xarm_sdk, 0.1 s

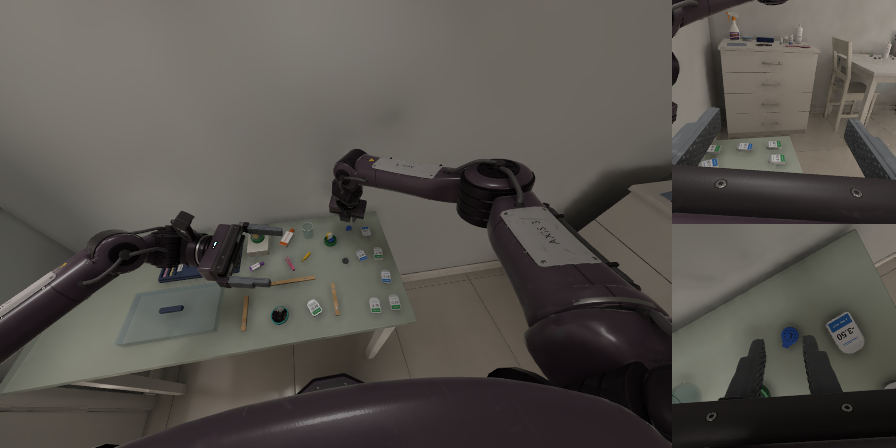R 648 -133 75, 34 -12 -93, -39 -92 -3, 32. L 399 85 272, -19 -98 -7, -98 19 -2, 110. Base. Head -9 50. Camera 133 -10 668, 63 -10 -77, -15 -99 0
right.set_servo_cartesian([648.0, -133.4, 74.7, -178.3, -21.1, -23.6])
right.set_gripper_position(249)
left.set_servo_cartesian([398.7, 84.8, 271.7, -165.5, -85.9, -115.3])
left.set_gripper_position(850)
base.move(0.0, 0.0, 0.0)
head.move(-8.7, 49.8)

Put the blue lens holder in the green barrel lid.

right.set_servo_cartesian([653.0, -138.4, 60.9, -179.9, -19.9, -27.6])
left.set_servo_cartesian([398.3, 84.4, 271.8, -165.8, -85.9, -115.0])
base.move(0.0, 0.1, 0.0)
